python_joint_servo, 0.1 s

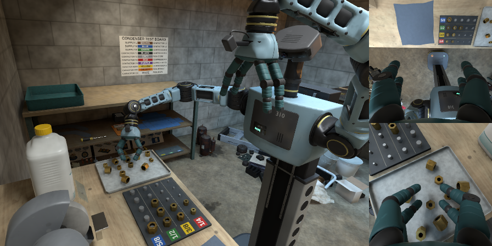R joints 86 64 -94 75 -59 62 -152, 575 -333 63, 26 51 -82, 89 -46 0, 35, tips 19 -26 131, 19 26 131, -19 25 131, -19 -26 131. L joints 156 15 -132 60 -30 111 -59, 443 157 452, 0 0 -100, 0 -100 0, 112, tips 19 66 131, 19 -66 131, -19 -66 131, -19 66 131. Torso joints 714. Base. Camera 819 489 581, -49 -78 -38, -86 51 5
right.servo_j([1.496, 1.122, -1.643, 1.307, -1.036, 1.088, -2.646])
right.gripper.move(0.035)
right.move_thumb(0.019, -0.026, 0.131)
right.move_index(0.019, 0.026, 0.131)
right.move_middle(-0.019, 0.025, 0.131)
right.move_ring(-0.019, -0.026, 0.131)
left.servo_j([2.721, 0.269, -2.307, 1.042, -0.524, 1.940, -1.026])
left.gripper.move(0.112)
left.move_thumb(0.019, 0.066, 0.131)
left.move_index(0.019, -0.066, 0.131)
left.move_middle(-0.019, -0.066, 0.131)
left.move_ring(-0.019, 0.066, 0.131)
torso.move(0.714)
base.move(0.000, 0.000, 0.000)

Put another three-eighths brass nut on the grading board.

right.servo_j([1.475, 1.113, -1.645, 1.281, -1.032, 1.086, -2.675])
left.servo_j([2.722, 0.270, -2.307, 1.043, -0.524, 1.941, -1.026])
